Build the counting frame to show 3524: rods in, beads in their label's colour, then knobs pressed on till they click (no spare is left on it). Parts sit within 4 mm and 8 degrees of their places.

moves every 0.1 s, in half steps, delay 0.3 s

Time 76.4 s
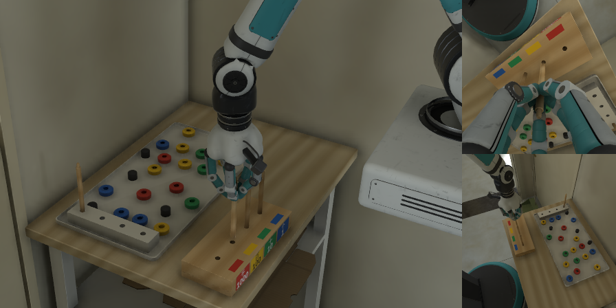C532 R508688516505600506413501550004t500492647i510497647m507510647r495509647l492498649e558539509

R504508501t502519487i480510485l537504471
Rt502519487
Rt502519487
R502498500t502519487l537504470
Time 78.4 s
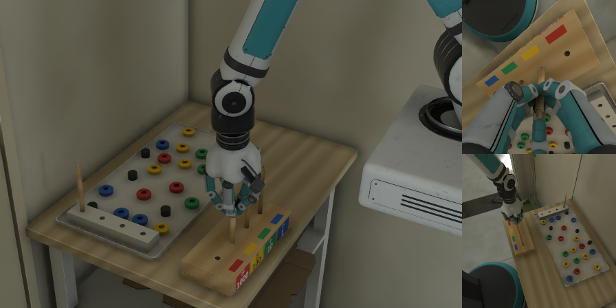C532 R508697516505600506413501550006t500490647i511496647m507510648r494509648l491498650e551543510

R504496501t500498499i503499499m502502499r499502499l499499498
R504476501t500494500i506498500m504505500r497504499l494497499
R502454502t500491500i508497500m505507500r495506499l491496499
R491432505t500489500i509497500m506508500r494508500l489496499
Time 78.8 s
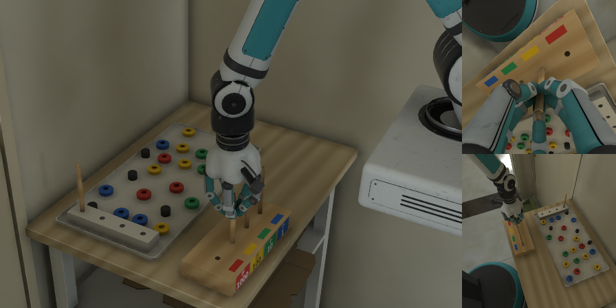C532 R508697516505600506413501550009t500489647i513496647m508512647r493511648l489497648e551543510

R476424510m504505500r495506500
R451432517498500502500i503499500m501502500
R430450524495502503500l498499500
R415470529
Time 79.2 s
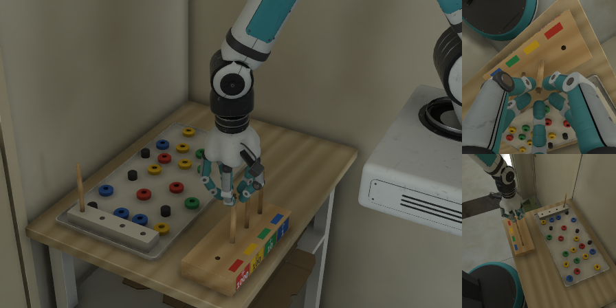C532 R505684517504600506413501549030t500477646i522493646m514519647r487518646l479493646e560537509

R408486532498500502500
R406498532495500503500
R406504532495500505500
R408510532497500506500
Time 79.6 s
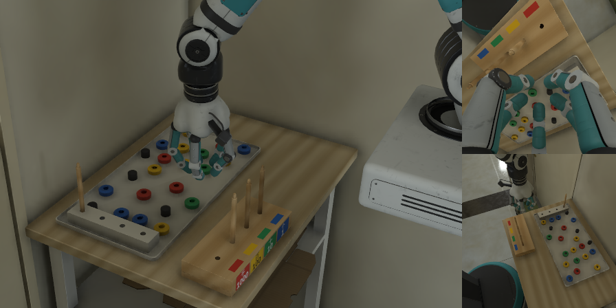C532 R490677521503600504413501550032t500476646i523493647m514520647r486519646l477492646e558539511

R408512532497500504500
R408514532
R408516530
R408516530
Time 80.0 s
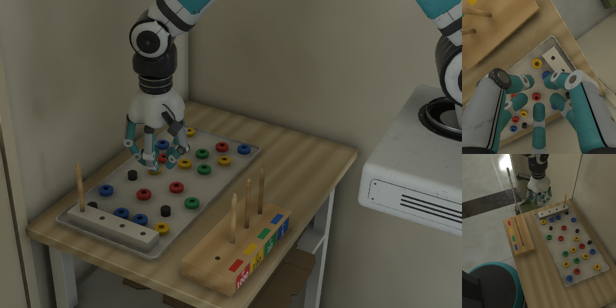C532 R467679529501600500413501550032t500476646i523493647m514520647r486519646l477492646e543550517

R408516530500502502500
R412514531
R419510528
R436504523
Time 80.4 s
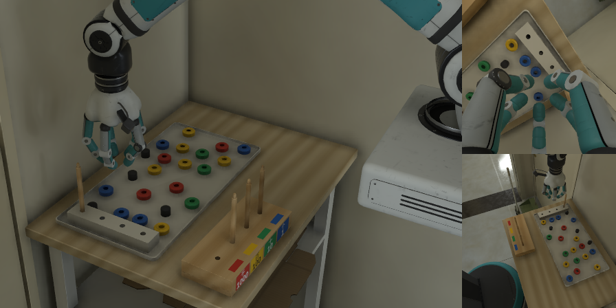C532 R448682535501600500413501550032t500476646i523493647m514520647r486519646l477492646e533561519

R455500515
R478498509
hold
R502496500
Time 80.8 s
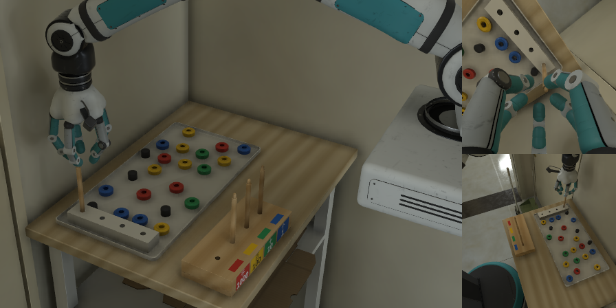C532 R432685540501600500414501551032t500476646i523493647m514520647r486519646l477492646e524578522

hold
R502502500t500501500i498500500m499498500r501499500l501501500
R502524500t500504500i495501500m497496500r503496500l504502500
R502548500t500504500m497496500
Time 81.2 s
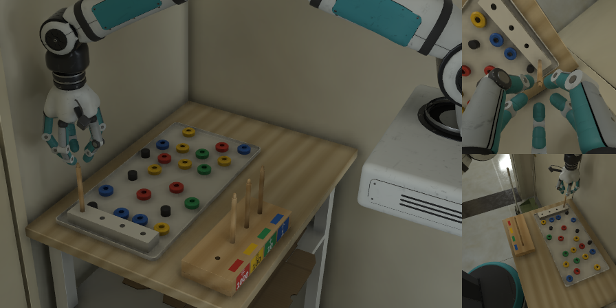C532 R430685541500600500414500551032t500476646i523493647m514520647r486519646l477492646e522581523

R502558500t500504500i495502500m497496500r503496500l505501500
R502552502t500504500i495502500m497496500r503496500l505501500
R504534501t500504500i495502500m497496500r503496500l505501500
R504518501t500504500i495502500m497495500r503496500l505502500
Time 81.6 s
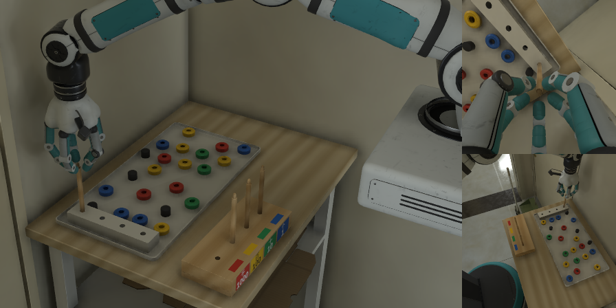C532 R430694541500600500414500551023t500480646i518494647m511516647r489516647l481494647e520586523

Rt500505500i495502500m497495500r503496500l505502500
R502500500i494502500m497495500r503495500l505502500
Rt500505500i494502499m496495499r503495499l506502499
Rt500505500i493502501m495494501r504495499l506502499
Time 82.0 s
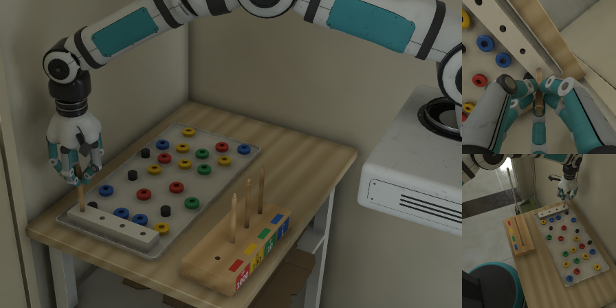C532 R430699541500600500414500551012t500485646i513496647m508511647r492511647l486496647e519590523

Rt500502500i497501499m497496501r502498499l502501499
R504494501t500509494i483505489m490486489r510487490l515505490
R504476501t500519486i471509475m482475474r517477478l528509478
R504452501t500525481i464512466m478470464r521471469l535511469
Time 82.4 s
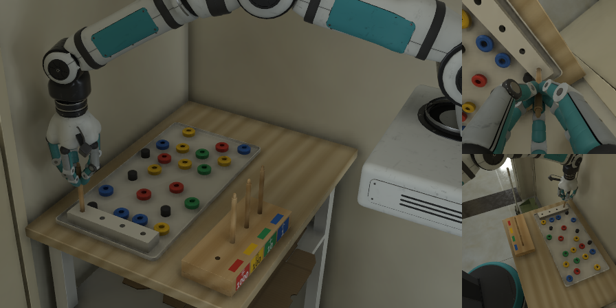C532 R430699541500600500414500551007t500488648i510497650m506508650r493509648l488496648e519590523

R506438499t500524482m479471467r520472471
R515440496t500523483i466511468
R537450481l534509471
R561462469
